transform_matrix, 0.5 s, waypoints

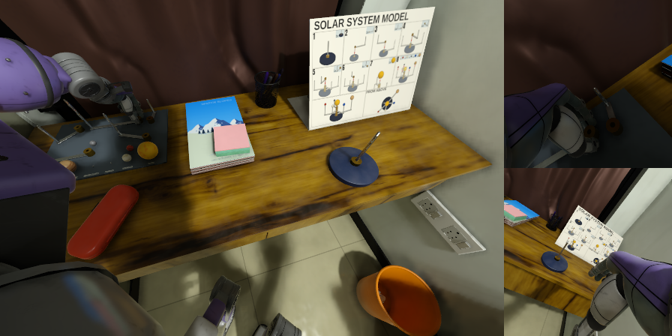R 399 -337 200, 21 15 -97, 79 56 26, 96, tips 15 -12 123, 21 106 124, 4 106 125, -13 107 122. L 408 624 23, 0 0 -100, -70 -71 0, 17, tips 15 -29 125, 24 -61 126, 7 -61 125, -10 -41 66. Base. Head 30 55. Camera 182 36 417, 50 29 -82, 50 -87 0
right matrix: -0.575 0.790 0.213 0.399 0.818 0.555 0.149 -0.337 -0.001 0.260 -0.966 0.200; gripper: 0.096; thumb: 0.015 -0.012 0.123; index: 0.021 0.106 0.124; middle: 0.004 0.106 0.125; ring: -0.013 0.107 0.122
left matrix: 0.712 -0.702 -0.003 0.408 -0.702 -0.712 -0.001 0.624 -0.002 0.003 -1.000 0.023; gripper: 0.017; thumb: 0.015 -0.029 0.125; index: 0.024 -0.061 0.126; middle: 0.007 -0.061 0.125; ring: -0.010 -0.041 0.066
base: 0.000 0.000 0.000
head: 0.524 0.959

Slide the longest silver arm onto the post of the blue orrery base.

right matrix: -0.575 0.790 0.213 0.400 0.818 0.555 0.149 -0.337 -0.001 0.260 -0.966 0.200
left matrix: 0.712 -0.702 -0.003 0.393 -0.702 -0.712 -0.001 0.625 -0.002 0.003 -1.000 0.023; gripper: 0.000; thumb: 0.016 -0.044 0.120; index: 0.023 -0.054 0.122; middle: 0.006 -0.054 0.122; ring: -0.010 -0.041 0.061
base: 0.000 0.000 -0.001
